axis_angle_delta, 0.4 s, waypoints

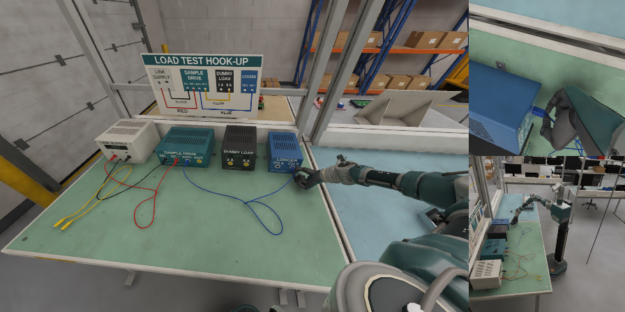R 468 -498 49, 83 55 -9, -6 -7 -100, 0, tips 16 36 107, 18 56 109, 6 45 63, -10 43 56, -22 42 51. Base. Head -25 42. Camera 128 -42 606, 67 -31 -67, -42 -91 0

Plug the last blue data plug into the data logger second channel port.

position: -0.3 -0.4 0.1; rotation: 0.61 0.74 -0.27 0.1; gripper: 0.6; thumb: 0.2 -0.5 0.0; index: -0.1 0.6 -0.2; middle: 0.0 -0.1 0.8; ring: 0.0 -0.1 0.6; little: 0.1 -0.2 0.7
base: 0.0 0.0 0.0
head: 0.1 0.0
